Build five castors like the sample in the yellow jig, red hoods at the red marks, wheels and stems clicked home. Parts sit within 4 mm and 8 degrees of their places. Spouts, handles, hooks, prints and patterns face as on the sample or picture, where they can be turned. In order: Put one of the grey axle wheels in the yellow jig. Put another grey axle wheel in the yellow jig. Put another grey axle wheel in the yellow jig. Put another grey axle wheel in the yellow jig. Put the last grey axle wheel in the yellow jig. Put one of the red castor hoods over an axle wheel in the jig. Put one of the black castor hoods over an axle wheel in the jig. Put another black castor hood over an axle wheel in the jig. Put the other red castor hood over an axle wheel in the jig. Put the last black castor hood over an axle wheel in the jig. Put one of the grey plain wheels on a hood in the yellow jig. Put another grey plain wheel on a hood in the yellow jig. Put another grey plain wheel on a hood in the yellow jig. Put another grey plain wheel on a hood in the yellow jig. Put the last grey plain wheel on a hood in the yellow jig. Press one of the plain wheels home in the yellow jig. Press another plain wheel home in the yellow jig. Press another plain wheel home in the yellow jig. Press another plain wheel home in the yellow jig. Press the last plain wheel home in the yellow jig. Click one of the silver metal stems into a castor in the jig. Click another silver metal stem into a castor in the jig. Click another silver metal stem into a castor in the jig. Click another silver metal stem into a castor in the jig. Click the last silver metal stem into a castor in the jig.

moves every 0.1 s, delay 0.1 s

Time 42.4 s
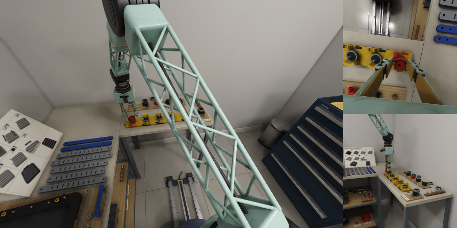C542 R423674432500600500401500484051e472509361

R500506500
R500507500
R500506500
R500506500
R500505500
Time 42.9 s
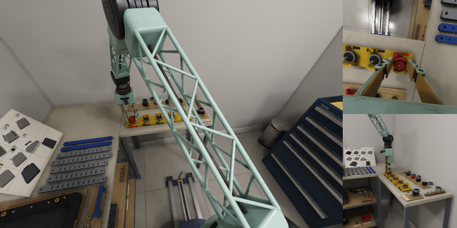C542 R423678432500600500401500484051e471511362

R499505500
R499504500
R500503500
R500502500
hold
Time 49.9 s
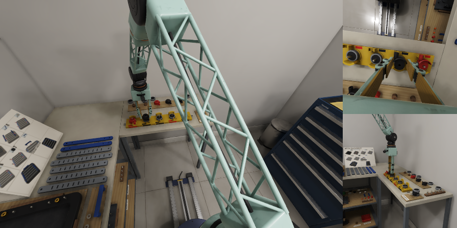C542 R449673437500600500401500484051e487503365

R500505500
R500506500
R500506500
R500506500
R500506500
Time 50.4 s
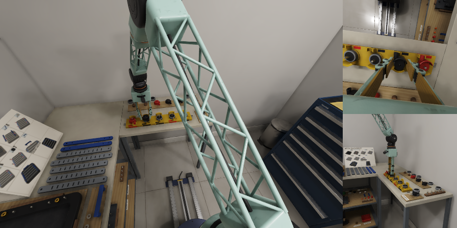C542 R449676437500600500401500484051e486505366

R500506500
R500506500
R500505500
R500504500
hold
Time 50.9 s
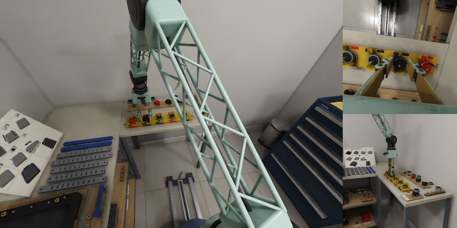C542 R449679437500600500401500484051e486506368

R500501500
hold
hold
R500501500500500500515
hold
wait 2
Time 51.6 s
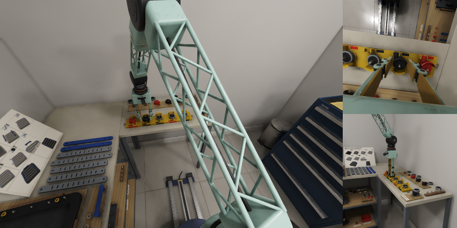C542 R449680437500600500401500484064e486507368

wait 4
R500491500
R501480500
R504469504
R508468512
R517477525
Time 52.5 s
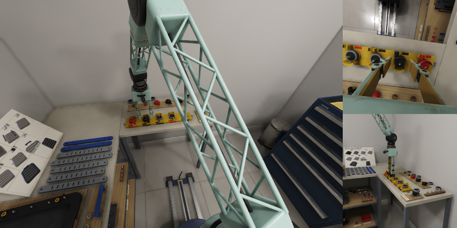C542 R449673437500600501401500484067e487502365

R525489537
R531500545
R533501547
R533501547
R533501547
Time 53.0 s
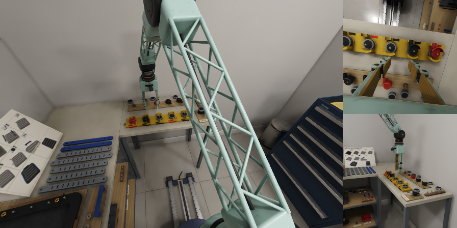C542 R462666456500600499401500484067e497506373

R533501547
R533501547
R533501547
R532502546
R531503544
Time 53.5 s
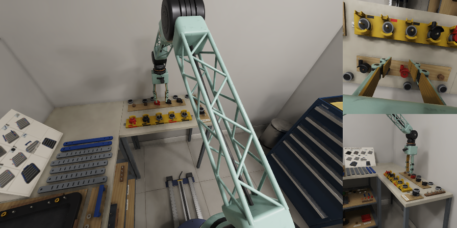C542 R479666480500600498401499484067e508518385

R527507539
R519518528
R511529517
R504532508
R501528502
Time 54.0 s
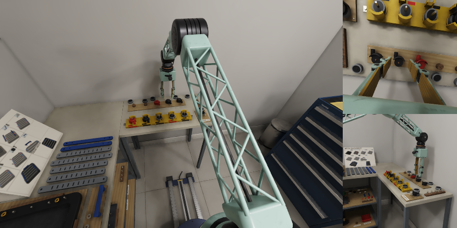C542 R491673497499600498401499484067e515534396

R499520499
R499514500
hold
R500502500
hold
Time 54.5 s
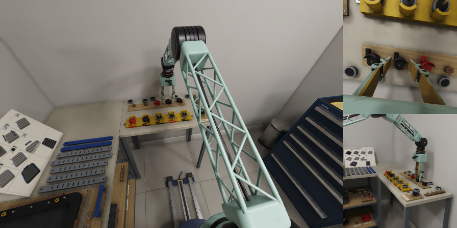C542 R491682497500600500401500484067e514539398

hold
hold
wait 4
R500500501500499500460
R500500500500499500460
R500500500500500500460
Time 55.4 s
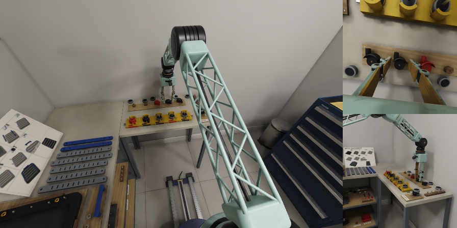C542 R491682497500600500401500483066e514539397

hold
R500500500500500500460
R500500500500500500490
R500500500500500500490
R500500500500500500490
R500495500
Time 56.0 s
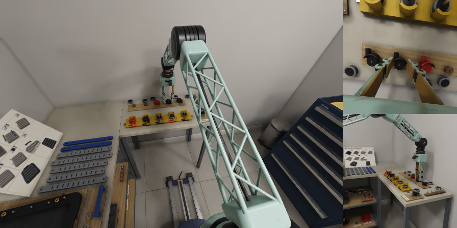C542 R491682497500600500401500483051e514539397

R500486500
R499473497
R497463492
R494466480
R489479464
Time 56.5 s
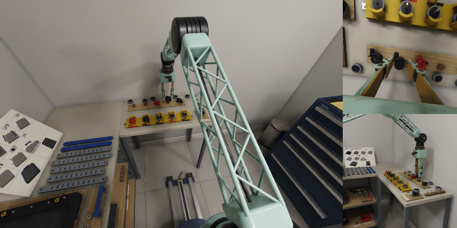C542 R490669494500600501401500483051e514527392

R485492451
R484497446
R484498444498501500500
R484500444
R484500444
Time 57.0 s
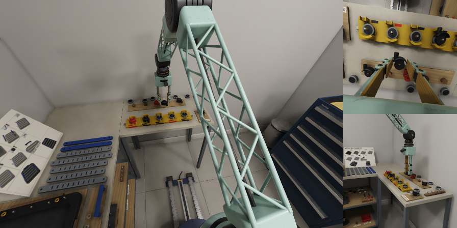C542 R483667469500600503401500484051e510510380

R483500445
R485503449
R487507456
R491512469
R495514484
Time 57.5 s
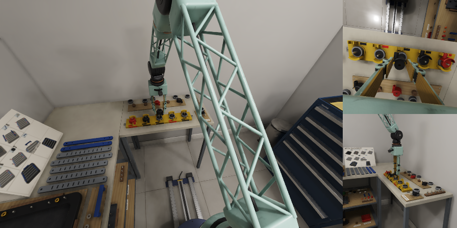C542 R475669444500600502401500484051e504497368

R499513495
hold
R500501501
hold
hold
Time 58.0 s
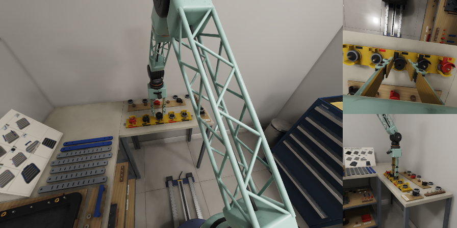C542 R474673441500600500401500484051e503499369

hold
R500502500
R500503500
R500505500
R500505500
R500506500
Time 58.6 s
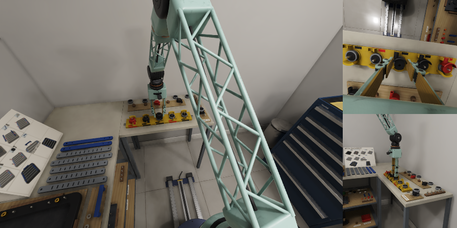C542 R474674441500600500401500484051e502499369

R500506500
R500506500
R500506500
R500506500
R500506500
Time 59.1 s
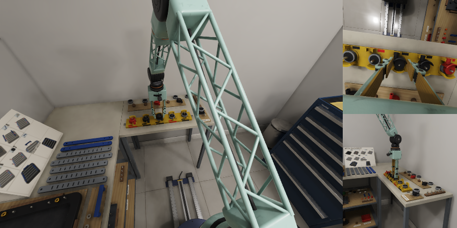C542 R474677441500600500401500484051e502501371

R500505500
R500504500
R500503500
R500502500
hold
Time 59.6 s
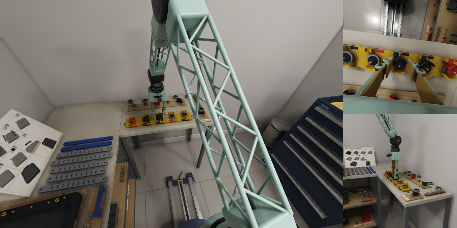C542 R474680441500600500401500484051e501503372

hold
R500501500500500500515
hold
hold
hold
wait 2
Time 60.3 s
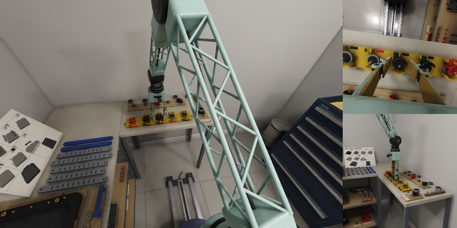C542 R474680441500600500401500484067e501503372

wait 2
R500490500
R500479501
R499469506
R498469515
R495478532
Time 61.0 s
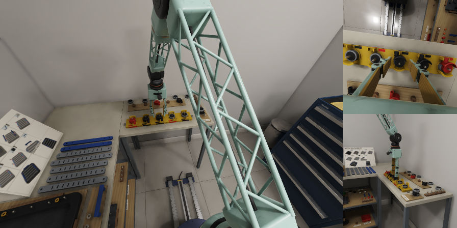C542 R474672442500600501401500484066e502499369

R492489546
R490500555
R490502557
R490501558
R490502558
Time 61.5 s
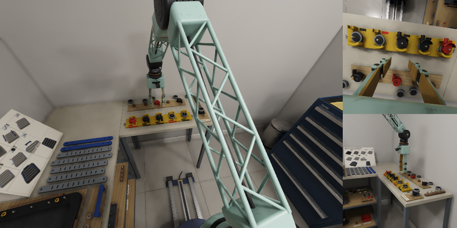C542 R471666465500600498401500484067e502510377

R490504555
R491508550
R493519537
R496529523503499500500
R498534511
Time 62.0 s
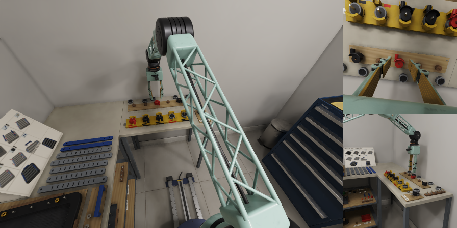C542 R466670491500600498401500484066e500537393

R499530504
R499522500502500501500
R499515499
R500507500
hold
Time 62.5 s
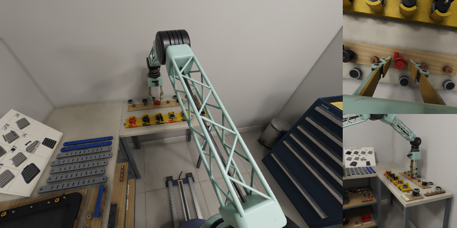C542 R466682493500600499401500483067e499542395

R500500500
hold
hold
hold
R500500500500500500460
R500500500500500500460
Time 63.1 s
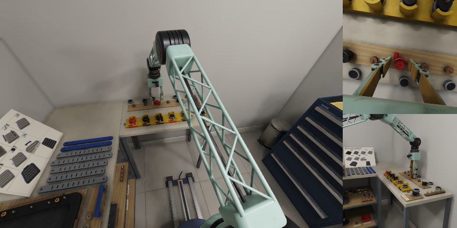C542 R466682493500600500401500483067e499542394

R500500500500500500460
R500500500500500500460
R500500500500500500460
R500500500500500500490
R500495500500500500490
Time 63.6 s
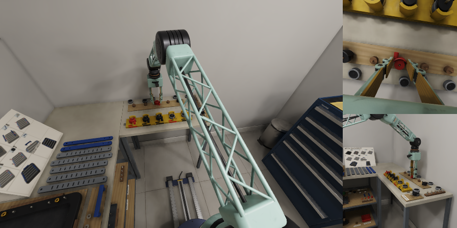C542 R466682493500600500401500483051e499542394

R500486500500500500490
R502473498
R505464493
R512466483
R522478470
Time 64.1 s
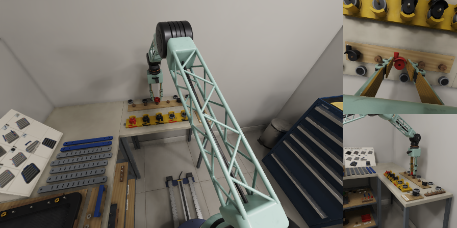C542 R467671491500600501401500483051e500534392

R530492459
R534497454
R534498453
R535500453
R534500453
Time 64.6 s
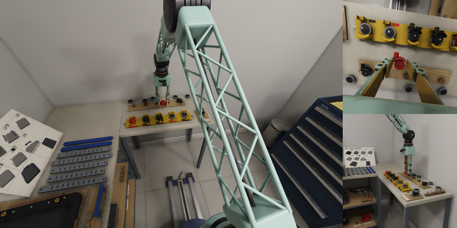C542 R485667467499600502401499483051e511507378

R535500453
R532502457
R527507463
R519512474
R511515487
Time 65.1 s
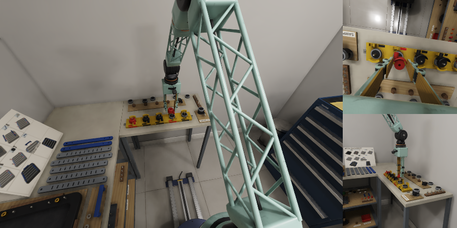C542 R498669448499600502401499483051e518496371

R504512496
R500506500
hold
hold
hold
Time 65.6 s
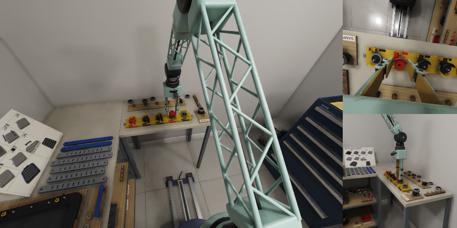C542 R500673446500600500401500483051e518497372

R500501500
R500502500
R500504500
R500504500
R500505500
R500505500
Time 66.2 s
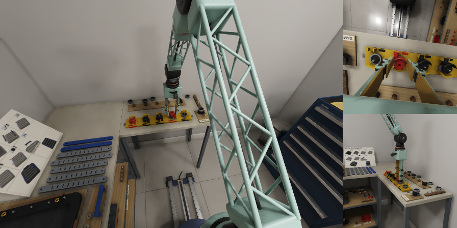C542 R500674446500600500401500483051e518498373

R500506500
R500506500
R500506500
R500506500
R500505500
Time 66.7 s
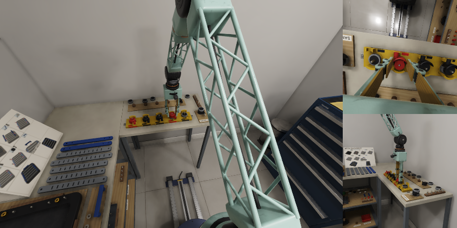C542 R500677446500600500401500483051e518500374

R500505500
R500505500
R500504500
R500502500
hold
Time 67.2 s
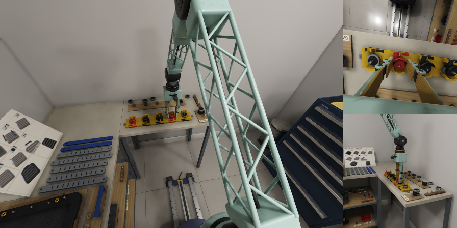C542 R500680446500600500401500483051e517501376

hold
R500501500500500500515
hold
hold
hold
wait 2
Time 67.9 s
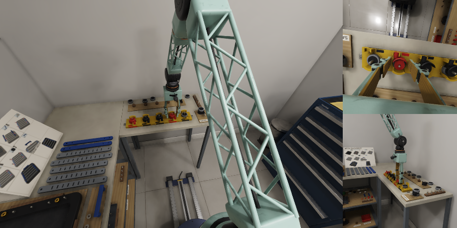C542 R500680446500600500401500483067e517501376

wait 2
R500491500
R500481501
R502470505
R504469512
R508476526
R512489540
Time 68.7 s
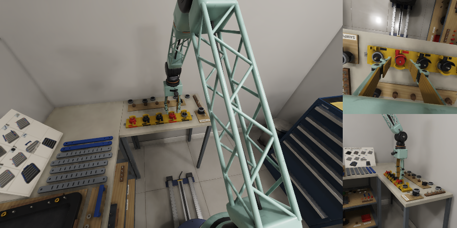C542 R501668449500600500401500483067e520496372

R514499550
R516501553
R516500554
R516501554
R516502554
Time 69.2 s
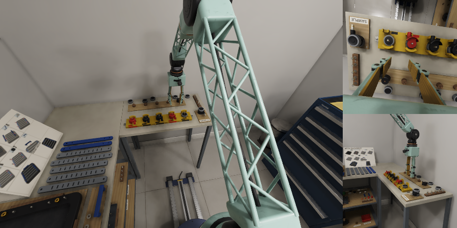C542 R508666472500600498401500483066e524508382

R516503553
R515505549
R513509542
R508520530
R504530518
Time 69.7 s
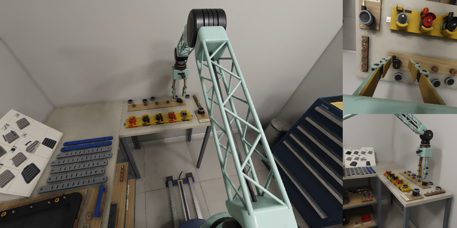C542 R516667497500600498401499483067e529528395

R502533508
R501528503
R500520500
R500512500
R500506500
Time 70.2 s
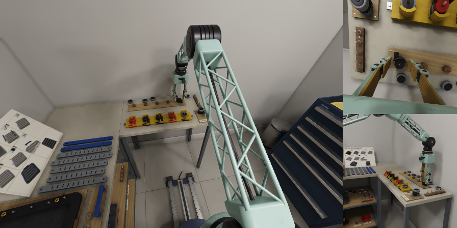C542 R517681502500600499401500483067e529539400

hold
hold
hold
R500500500500500500460
R500500500500500500460
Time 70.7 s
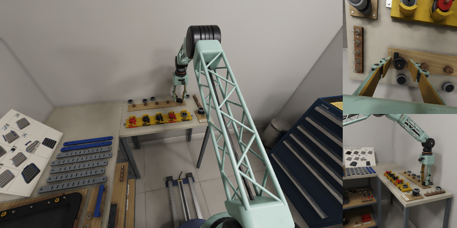C542 R517682502500600500401500483067e529539400

R500500500500500500460
R500500500500500500460
R500500500500500500460
R500500500500500500490
R500499500500500500490
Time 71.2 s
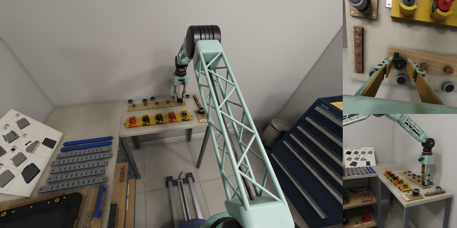C542 R517682502500600500401500483051e529539400

R500491500500500500490
R500482500
R501469496
R502464490
R504471476
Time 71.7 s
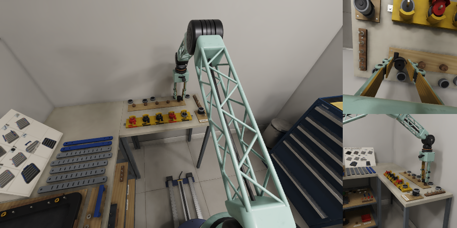C542 R517672500500600501401500483051e530530396

R507483462
R508494452
R509497448
R509500446
R510501446
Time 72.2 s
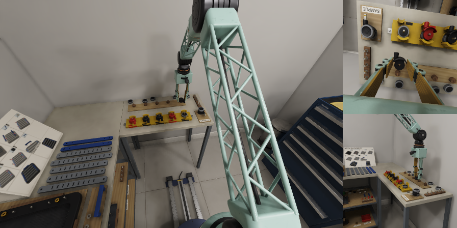C542 R521667479500600502401500483051e532512386

R510499446
R509500449
R507505456
R506511465
R504515480
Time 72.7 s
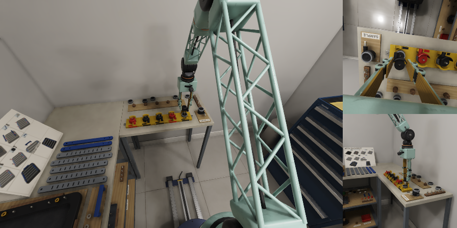C542 R525669452500600502401500483051e534495374

R501513492
R500508499
hold
R500500500
hold
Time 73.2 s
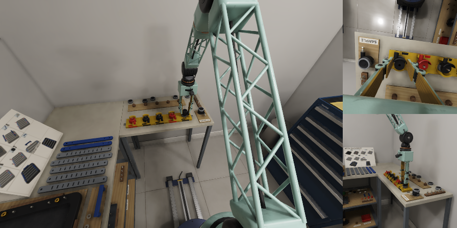C542 R526673450500600500401500483051e534497375

hold
R500502500
R500503500
R500504500
R500504500
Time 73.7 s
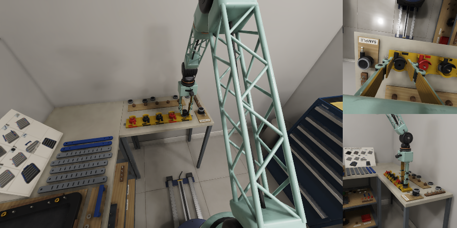C542 R526674450500600500401500483051e534498376

R500505500
R500506500
R500506500
R500506500
R500506500
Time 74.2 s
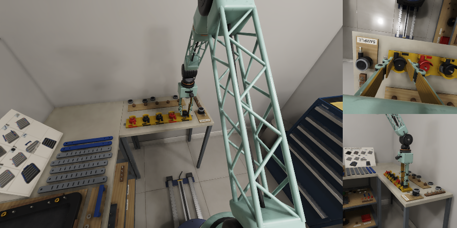C542 R526676450500600500401500483051e534499377

R500506500
R500505500
R500505500
R500504500
R500503500
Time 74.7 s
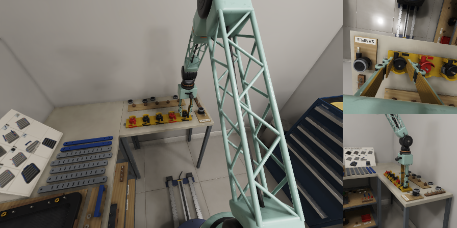C542 R526679450500600500401500483051e534501378

R500501500
hold
hold
R500501500500500500510
hold
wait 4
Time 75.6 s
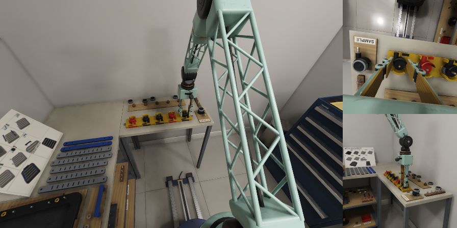C542 R526680450500600500401500483051e534501379

hold
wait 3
R500491500
R500482502
R501474509501500500500
R503476520
